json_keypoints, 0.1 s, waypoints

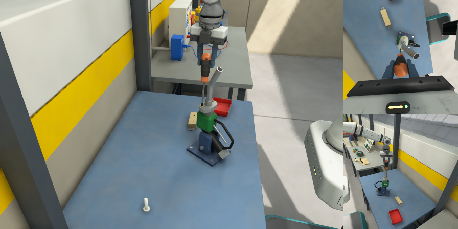R 556 -35 395, 1 0 -100, -99 16 -1, 33. Base. Camera 448 816 744, 22 -81 -55, -97 -26 0
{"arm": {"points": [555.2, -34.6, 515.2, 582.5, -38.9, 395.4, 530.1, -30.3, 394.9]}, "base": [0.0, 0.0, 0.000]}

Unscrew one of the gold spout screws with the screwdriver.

{"arm": {"points": [558.0, -33.4, 512.0, 579.2, -27.9, 392.0, 537.3, -39.3, 391.9]}, "base": [-0.1, 0.0, 0.000]}
